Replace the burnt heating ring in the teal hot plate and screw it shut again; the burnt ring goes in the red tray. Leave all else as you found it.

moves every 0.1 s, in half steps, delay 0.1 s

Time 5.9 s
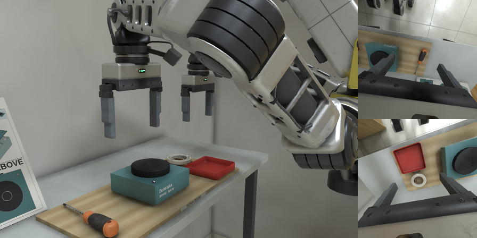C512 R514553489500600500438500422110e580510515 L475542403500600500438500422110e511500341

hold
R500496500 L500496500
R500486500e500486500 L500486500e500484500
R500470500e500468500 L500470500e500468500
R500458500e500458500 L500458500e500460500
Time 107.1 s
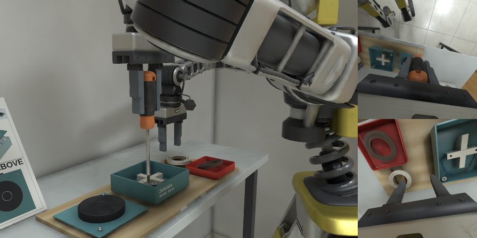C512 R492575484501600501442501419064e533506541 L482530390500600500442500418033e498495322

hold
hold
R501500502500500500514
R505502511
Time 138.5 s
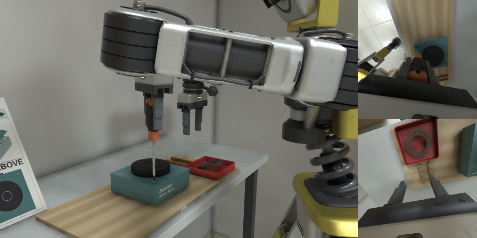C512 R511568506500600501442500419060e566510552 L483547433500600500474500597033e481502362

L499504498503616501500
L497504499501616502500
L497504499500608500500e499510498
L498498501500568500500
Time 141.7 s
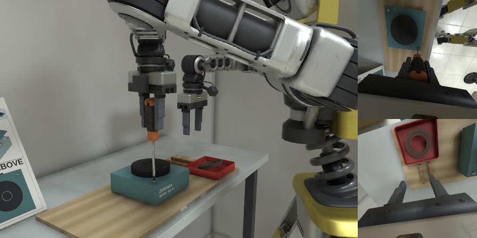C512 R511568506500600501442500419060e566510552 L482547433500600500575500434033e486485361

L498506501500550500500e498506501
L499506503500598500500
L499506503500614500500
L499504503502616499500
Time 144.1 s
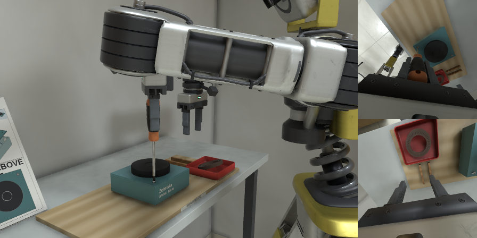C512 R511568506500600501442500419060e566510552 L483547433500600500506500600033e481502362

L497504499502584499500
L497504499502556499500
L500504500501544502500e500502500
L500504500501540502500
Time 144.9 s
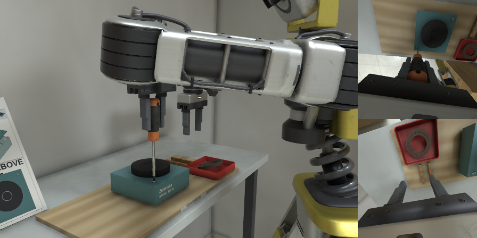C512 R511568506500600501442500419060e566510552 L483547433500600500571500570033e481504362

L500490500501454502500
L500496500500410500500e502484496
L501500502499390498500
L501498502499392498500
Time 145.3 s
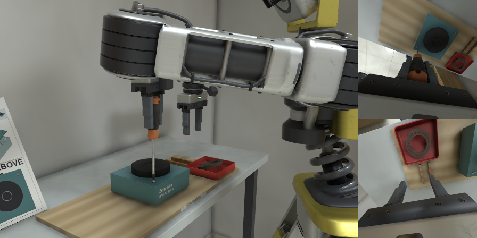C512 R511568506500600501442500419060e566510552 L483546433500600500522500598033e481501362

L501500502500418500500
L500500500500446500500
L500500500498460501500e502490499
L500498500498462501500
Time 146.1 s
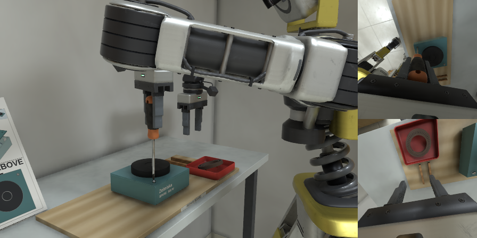C512 R511568506500600501442500419060e566510552 L483546433500600500439500579033e482499362

L501500502500422500500
L500500500500448500500
L500500500500460500500
L498498501500462500500
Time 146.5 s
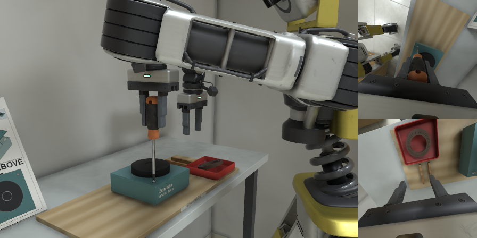C512 R511568506500600501442500419060e566510552 L483546434500600500410500543033e482497362

L498498501500462500500
L500500500500462500500
L500500500500462500500
L500500500500464500500
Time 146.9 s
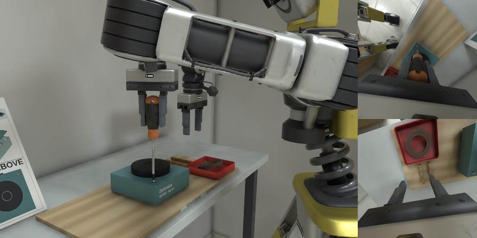C512 R511568506500600501442500419060e566510552 L483546434500600500401500514033e482496362

L500500500500464500500e503488501
L500500500500462500500
L500498500500462500500
L498498501500458500500
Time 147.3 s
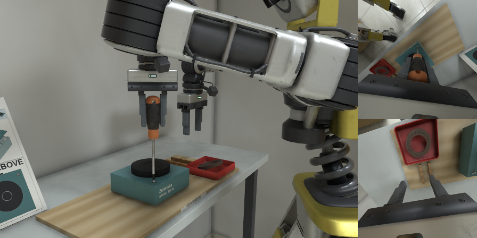C512 R511568506500600501442500419060e566509552 L483546434500600500401500486033e483494362

L498500501500430500500
L500500500499408498500e504484500
L499500498499422498500
L497498499500446500500
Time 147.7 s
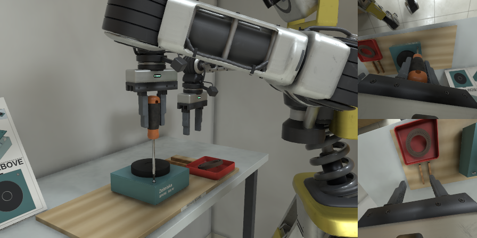C512 R511568506500600501442500419060e566510552 L482546434500600500424500435033e483492362

L500500500500460500500
L500500500500464500500
L500500500500462500500
L500500500500456500500
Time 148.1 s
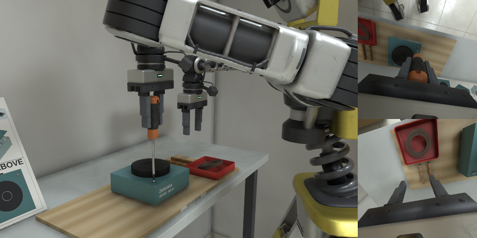C512 R511568506500600501442500419060e566510552 L482546434500600500447500415033e484491362

L499500498500432500500e506482498
L499498498500404500500
L501498497500388500500
L501500497498386501500
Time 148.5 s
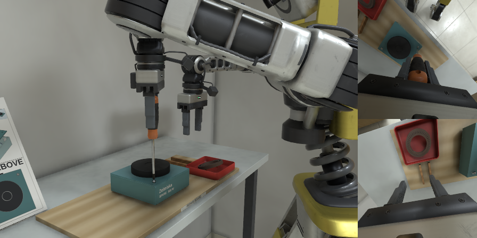C512 R511568506500600501442500419060e566510552 L482546433500600500511500401033e485487361

L499500498498386501500e509474503
L500500500500394500500
L500502500500434500500
L502506499
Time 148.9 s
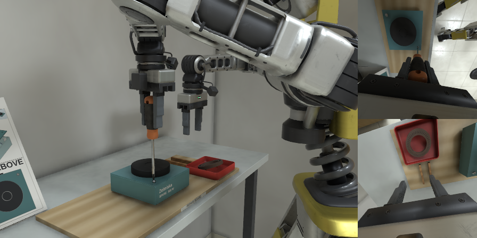C512 R511568506500600501442500419060e566510552 L482546433500600500574500432033e486483362

L500506500
L500504500500500500500
L500504500
L500506500
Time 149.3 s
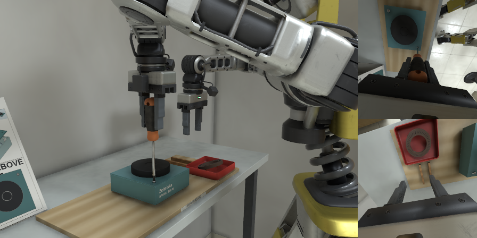C512 R511568506500600501442500419060e566510552 L482547433500600500575500433033e486484362

hold
hold
L498506501500548500500
L498506501502596499500e494516499
L498506501502614499500
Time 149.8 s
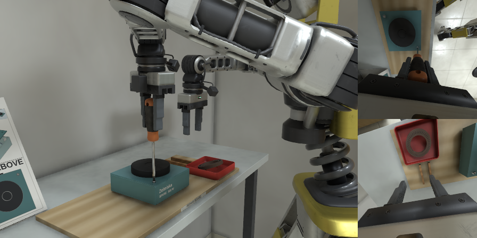C512 R511568506500600501442500419060e566510552 L482548433500600500547500412033e486485362

L499506503501616502500
L499506503500616500500
L499506503502616499500e493522500
L500504500502616499500
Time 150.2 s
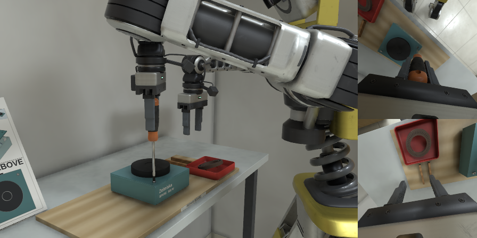C512 R511568506500600501442500419060e566510552 L482548434500600500463500407033e484490362

L501504502503610501500
L500504500501584502500
L500504500500554500500
L500504500500542500500e499504498
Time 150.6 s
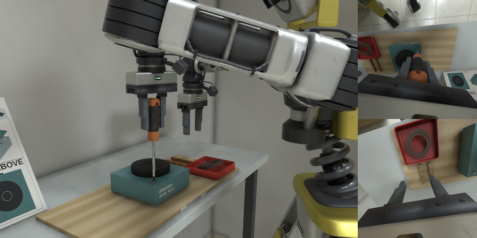C512 R511568506500600501442500419060e566510552 L482548434500600500415500447033e483494362

L500504500500540500500
L500504500500538500500
L500504500500544500500
L500504500500572500500
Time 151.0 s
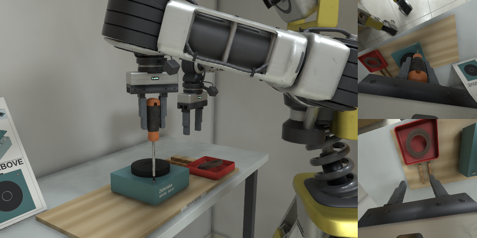C512 R511568506500600501442500419060e566510552 L483548434500600500403500475033e483495362

L502504499501600502500e497512499
L502504499503612501500
L499504498502616499500
L499504498500616500500e497514499
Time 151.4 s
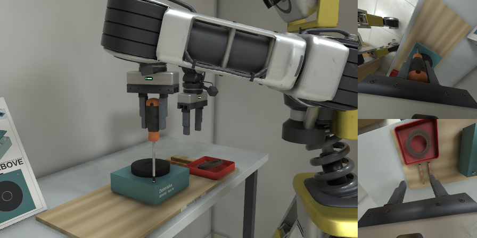C512 R511568506500600501442500419060e566510552 L483548434500600500415500552033e482498362

L499504498501616502500
L499504498501616502500
L499504498501614502500e498514497
L499504498501614502500
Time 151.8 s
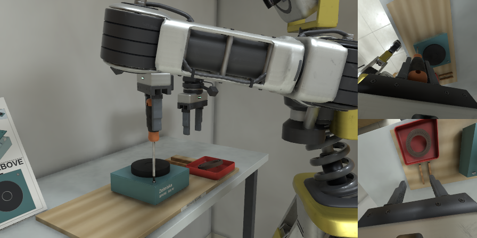C512 R511568506500600501442500419060e566510552 L483548433500600500485500599033e481501362

L497504499502616499500e498512501
L497504499502616499500
L497504499503608501500
L499496498501568502500
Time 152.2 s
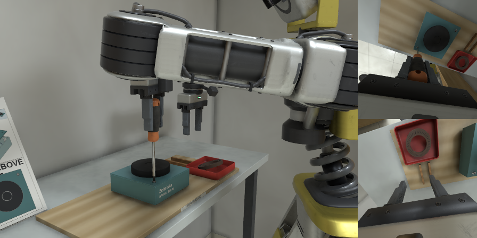C512 R511568506500600501442500419060e566510552 L483548433500600500564500577033e481503362

L500490500501516502500
L500490500500456500500e502486499
L500496500500410500500e503480501
L501498502500390500500
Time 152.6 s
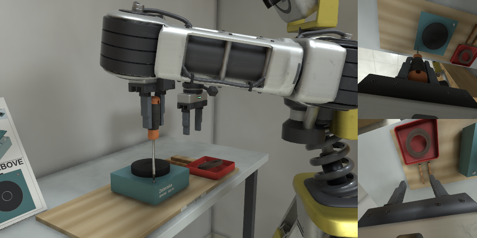C512 R511568506500600501442500419060e566510552 L483546433500600500542500591033e481501362

L501500502500388500500
L501500502500388500500
L501500502499386498500e503482498
L499500503499386498500
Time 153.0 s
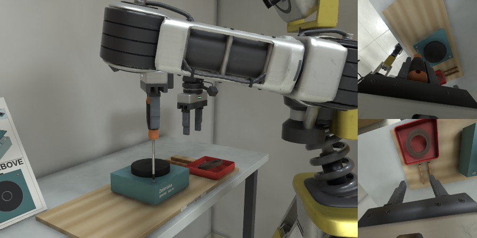C512 R511568506500600501442500419060e566510552 L483546433500600500459500591033e482499362

L498498501498386501500
L498500501498386501500
L499500503500386500500e504482500
L498498501500386500500
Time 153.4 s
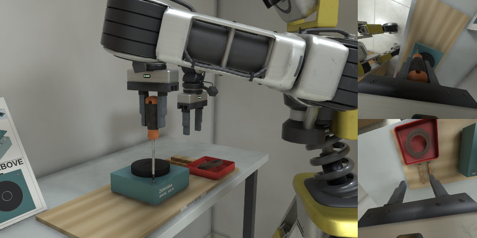C512 R511568506500600501442500419060e566510552 L483546434500600500404500527033e483495362

L498498501500390500500
L500500500500418500500
L500500500500448500500e503488498
L500500500500460500500
